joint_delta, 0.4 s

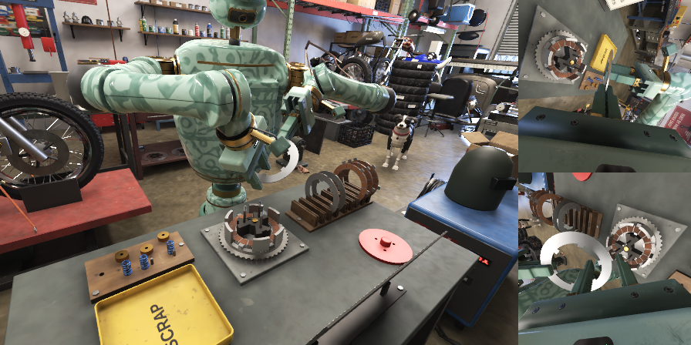R joints 98 30 -87 76 -88 102 -28, 510 -86 1064, -29 50 -82, 57 -59 -57, 40. L joints 88 39 -75 128 -137 64 109, 453 -10 1116, 43 -70 -57, 30 -49 82, 2. Torso joints 331. Base. Camera 951 -299 1304, -81 39 -43, 40 91 6

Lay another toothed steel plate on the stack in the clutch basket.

R499499500500500498501460 L499501500501500499501498 B500500500
